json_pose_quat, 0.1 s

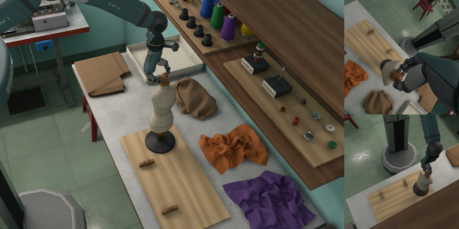R 696 0 426, 58 15 -80, -78 -20 -60, 26, tips 15 27 124, 24 69 125, 7 68 125. Camera 410 -994 1317, 22 65 -73, 97 -25 7
{"arm": {"position": [0.696, 0.000, 0.426], "rotation": [0.250, -0.752, 0.579, -0.191], "gripper": 0.026, "thumb": [0.015, 0.027, 0.124], "index": [0.024, 0.069, 0.125], "middle": [0.007, 0.068, 0.125]}}

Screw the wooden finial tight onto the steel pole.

{"arm": {"position": [0.697, -0.002, 0.426], "rotation": [0.280, -0.843, 0.436, -0.144], "gripper": 0.034, "thumb": [0.015, 0.023, 0.124], "index": [0.024, 0.073, 0.125], "middle": [0.007, 0.072, 0.125]}}
